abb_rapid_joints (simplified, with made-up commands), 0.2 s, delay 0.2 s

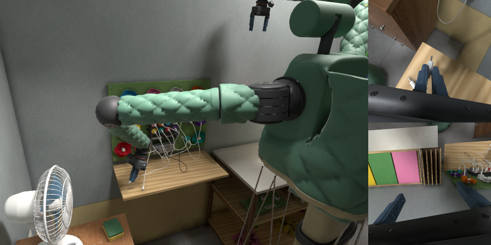R joints -18 135 40 101 -46 93 -144, 659 -336 884, 0 0 -100, 0 100 0, 110. L joints 80 51 -123 93 67 -75 -29, 686 478 72, -14 43 -89, 99 15 -8, 10. Torso joints 901. Base. Camera -402 910 906, 76 -53 -38, -56 -83 5
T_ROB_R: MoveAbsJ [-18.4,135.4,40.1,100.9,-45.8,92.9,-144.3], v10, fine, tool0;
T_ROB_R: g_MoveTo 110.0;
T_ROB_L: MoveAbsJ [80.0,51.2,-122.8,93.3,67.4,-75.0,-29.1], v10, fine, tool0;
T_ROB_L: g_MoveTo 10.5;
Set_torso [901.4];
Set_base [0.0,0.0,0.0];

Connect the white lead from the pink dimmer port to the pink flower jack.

T_ROB_R: MoveAbsJ [-18.6,135.5,40.1,100.6,-45.8,92.9,-144.4], v10, fine, tool0;
T_ROB_L: MoveAbsJ [87.3,57.8,-122.7,107.3,62.4,-68.3,-48.1], v300, fine, tool0;
T_ROB_L: g_MoveTo 0.2;
